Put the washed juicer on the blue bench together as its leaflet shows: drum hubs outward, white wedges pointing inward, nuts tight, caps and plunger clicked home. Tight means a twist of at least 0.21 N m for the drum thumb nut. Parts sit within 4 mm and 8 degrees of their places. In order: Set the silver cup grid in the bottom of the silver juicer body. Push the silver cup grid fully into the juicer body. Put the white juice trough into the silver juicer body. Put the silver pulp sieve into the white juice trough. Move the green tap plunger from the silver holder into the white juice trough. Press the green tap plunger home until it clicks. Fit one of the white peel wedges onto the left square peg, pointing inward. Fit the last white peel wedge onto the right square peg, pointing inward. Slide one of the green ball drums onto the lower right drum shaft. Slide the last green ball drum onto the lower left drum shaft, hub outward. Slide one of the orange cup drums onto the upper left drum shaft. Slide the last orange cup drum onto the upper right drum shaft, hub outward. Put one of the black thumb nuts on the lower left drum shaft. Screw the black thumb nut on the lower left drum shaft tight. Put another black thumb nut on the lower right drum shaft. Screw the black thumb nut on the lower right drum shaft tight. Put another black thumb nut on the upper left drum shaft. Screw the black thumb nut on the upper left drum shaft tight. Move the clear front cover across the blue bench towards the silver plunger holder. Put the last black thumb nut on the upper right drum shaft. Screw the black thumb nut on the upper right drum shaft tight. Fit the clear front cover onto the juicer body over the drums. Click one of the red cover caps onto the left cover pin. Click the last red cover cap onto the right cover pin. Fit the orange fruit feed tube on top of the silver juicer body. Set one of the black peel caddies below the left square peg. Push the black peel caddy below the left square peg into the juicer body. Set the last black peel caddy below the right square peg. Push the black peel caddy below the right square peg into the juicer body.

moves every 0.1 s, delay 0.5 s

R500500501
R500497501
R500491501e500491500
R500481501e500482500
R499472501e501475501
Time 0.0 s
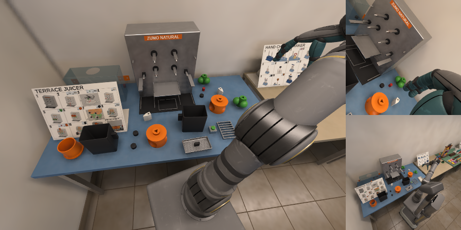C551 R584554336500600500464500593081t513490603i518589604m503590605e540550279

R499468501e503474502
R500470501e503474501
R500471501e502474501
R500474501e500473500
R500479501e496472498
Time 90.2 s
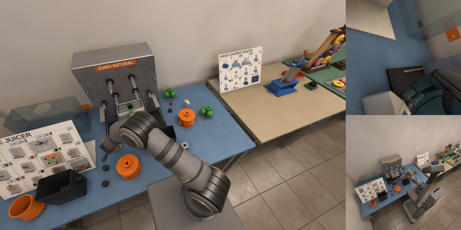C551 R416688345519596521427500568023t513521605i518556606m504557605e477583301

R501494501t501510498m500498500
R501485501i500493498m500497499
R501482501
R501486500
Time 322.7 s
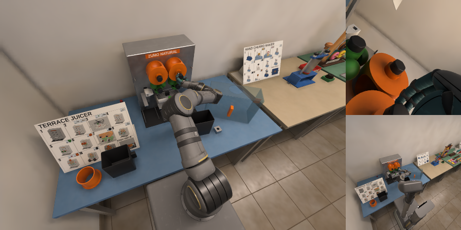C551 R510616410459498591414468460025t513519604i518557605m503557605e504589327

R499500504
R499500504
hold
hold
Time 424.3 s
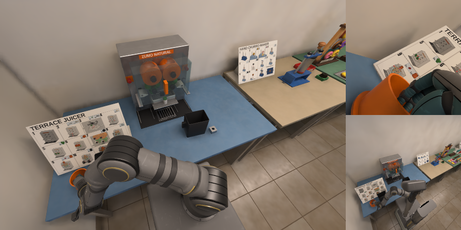C551 R394681288474594521427466559020t513523604i518555605m503556605e470581280

hold
Rt500505500i500496500m500496500
Rt500504500i500496500m500496500
Rt500504500i500496500m500496500
Rt500504500i500496500m500495500
Rt500504500i500495500m500495500
Rt499504500i500495500m500495500
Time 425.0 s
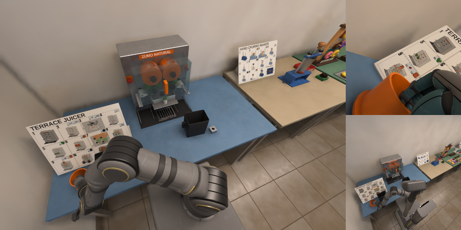C551 R394681288474594521427466559014t513526604i518553605m503553605e470582280

Rt500501500i500497500m500499500
Rt500508497i499496498m500498498
Rt501515494i499492496m500496497
Rt502520491i499489494m501494496
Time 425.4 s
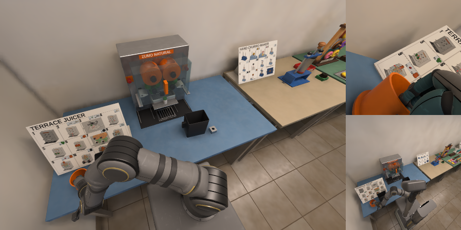C551 R394681288474594521427466559005t513531605i518548605m503548605e470582280

R500494501t502518492
R500484501i499488495m501493497
R501481501
R501485501
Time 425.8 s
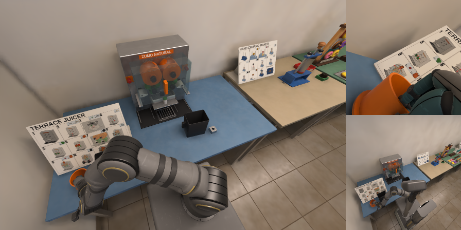C551 R394681288474594521427466559002t513532605i518546606m503547606e470582280

hold
hold
hold
hold
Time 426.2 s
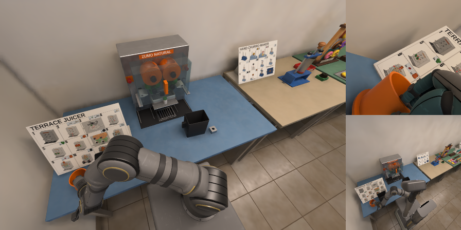C551 R394680288474594521427466559000t513534604i518546605m504547605e471581280

hold
hold
hold
hold
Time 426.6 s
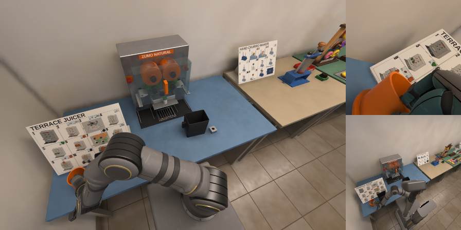C551 R394676288474594521427466559000t513534604i517546605m504547605e472578280

R499472504
R498446508
R500426514
R504420519
R508420525
R513422530
R518425534
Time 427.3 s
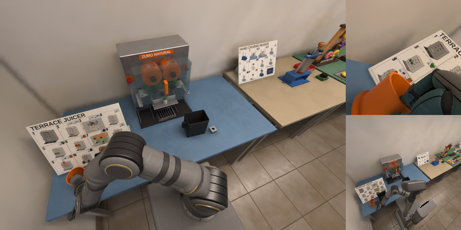C551 R394672289474594521427466559000t513534604i517545605m504547605e473577280

R522427538500501500500
R525430541501507500500
R528433544501513500500
R531436546500519500500
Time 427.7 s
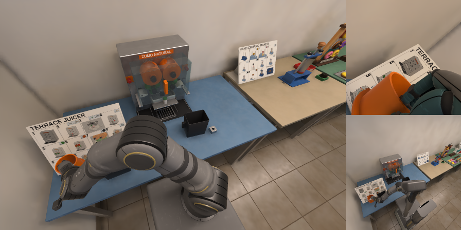C551 R395647295473594521427466559000t513534604i517545605m504547605e486563281

R534440548500523500500
R537443550500526500500
R539447552500529499500
R541450555500531499500
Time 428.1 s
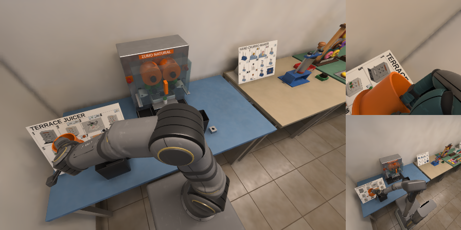C551 R401623308474594522429466562000t513534604i517545605m504547605e502553279

R543453556500532499500
R545457558500531499500
R546460559501531499500
R548464561501530499500
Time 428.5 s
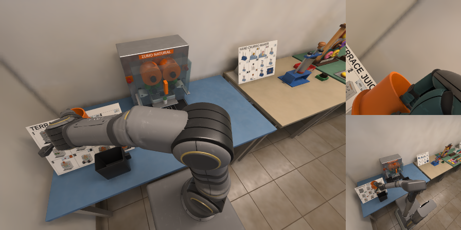C551 R412604323480594528447465578000t513534604i517545605m504547605e512550276

R549468562501528499500
R551472562501525499500t502516493m499492496
R552476562501522500500
R553480562501515500500
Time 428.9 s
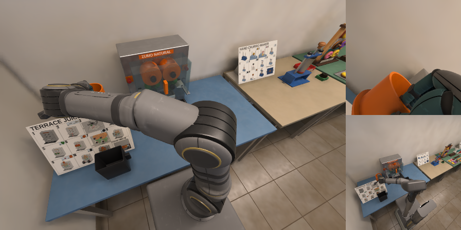C551 R426588342492594533477466591000t513534604i517545605m504547605e514549277

R553484562501509500500m501494497
R554488563
R555492564
R555498565
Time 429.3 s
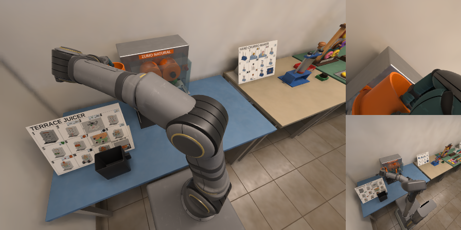C551 R443578362503594534505466594000t513534604i517545605m503546605e511551282

R553504565
R547511562
R539516556
R525514539
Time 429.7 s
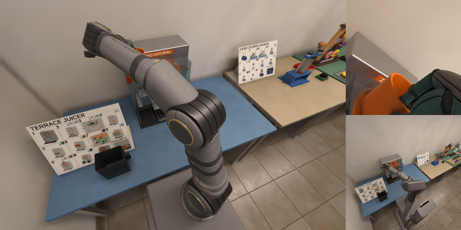C551 R460573382507594533515466593000t513534604i517545605m503546605e511552287

R513509522
R505503508t500517493
hold
hold
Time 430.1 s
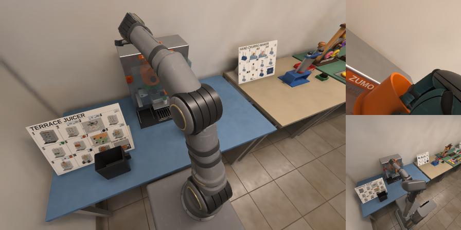C551 R476575403507594533516466593000t514534604i517545605m503546605e512555295

hold
hold
hold
hold
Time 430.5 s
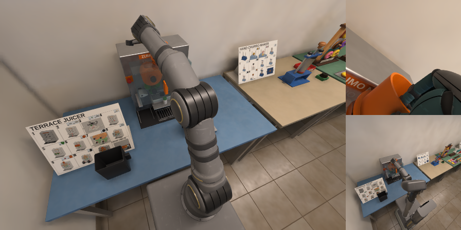C551 R481578410507594534515466593000t513534604i517545605m503546605e512557301

R500500500
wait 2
R500499500
hold
R500499500501500499500
R497501499505500497500
R495502498510501496500
R494506498511501496500
R496509498509500496500
R498509499
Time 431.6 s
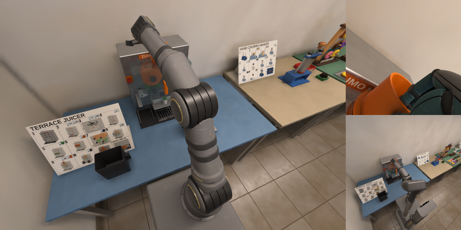C551 R480578410507594534515465593000t513534604i517545605m503546605e511557301

R500508499
R499505498
R498502496
R499501498497500502500
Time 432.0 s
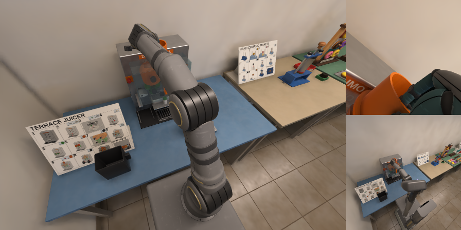C551 R479579410511590543515456589000t513534604i517545605m503546605e511556299

R501500502494500503500
R504501506491500504500
R504502509490499505500
R504504508492499504500
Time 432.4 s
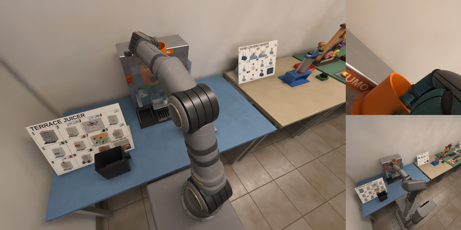C551 R478582410512588545513453587000t513534604i517545605m503546605e511555297

R503505506495499503500
hold
R502502502499500501500
hold
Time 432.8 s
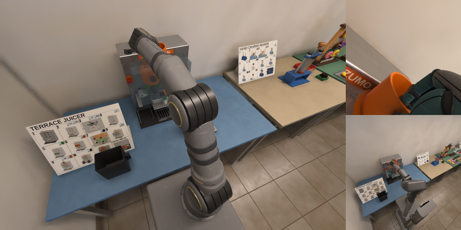C551 R478582410510591539515460590000t513534604i517545605m503546605e511556298

hold
hold
Rt500508497i500494497m500496498
R500500501t500499500i500499500m500499500
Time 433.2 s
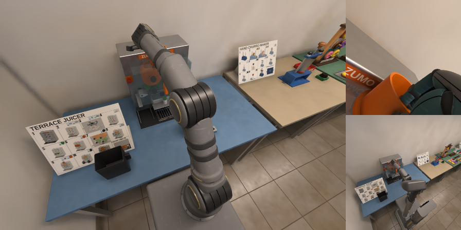C551 R479584412506594534515466593000t513534604i517545605m503546605e511558302

Ri500501500m500501500
Rt500499500i500502500m500502500
Rt500499500i500502500m500502500
Rt500498500i500503500m500503500
Rt500494500i500505500m500505500
Rt500494500i500505500
hold
R501499501
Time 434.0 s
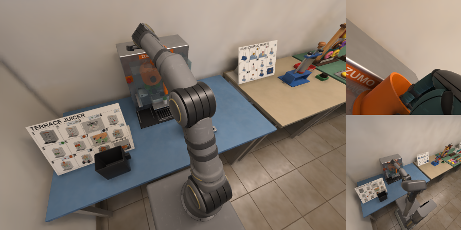C551 R479584412506594534515466593003t513532604i517547605m503548605e511558302

R501495501
R501490501
R501486500
R501485500
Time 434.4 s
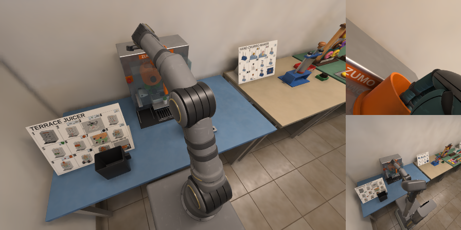C551 R479584412506594534515466593012t513527604i517552605m503552605e511558302

R500485500
R500486500
R501490500
R501494500
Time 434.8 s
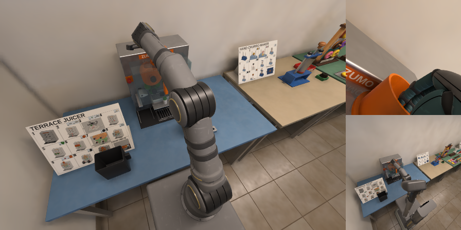C551 R479583412506594534516466593016t513525604i517553605m503553605e511558302

hold
hold
hold
R517493489t500497500i500503500m501503500
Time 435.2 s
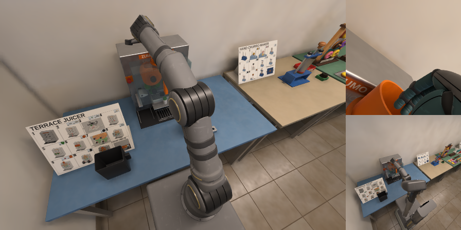C551 R479578412506594534515466593016t513525604i517553605m503553605e510559303

R534489476t500492500i500509500m501509500
R547503466t500487500i500514500m500514500
R549525461499500499500t500483500i500516500m500516500
R544546462497499497500t500482500i500517500m500517500
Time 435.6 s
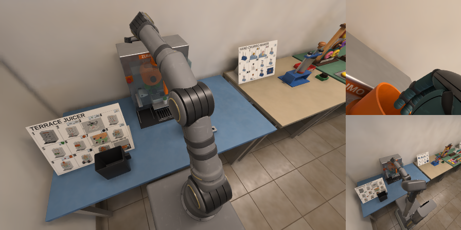C551 R479576412506594534515466593016t513525604i517553605m503553605e510559303

R539558464496497494500t500482500i500517500m500518500
R535564466494494491500t500483499i500514500m500518500
R532568468492492489500t500482495i500517495m500518496
R529570469490491487500t500484494i500516493m500515494
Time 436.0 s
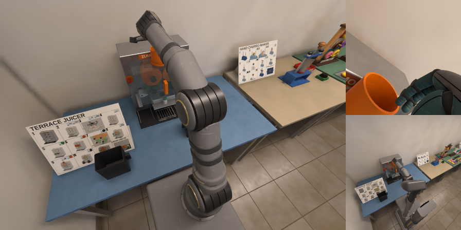C551 R487575406506594534515465593031t513518604i517562605m504562605e516554295

R527571470489490485500t500489495m500510495
R524572472489490484500t500494497m500505497
R523573473489489484500t500498498
R522574475489489484500
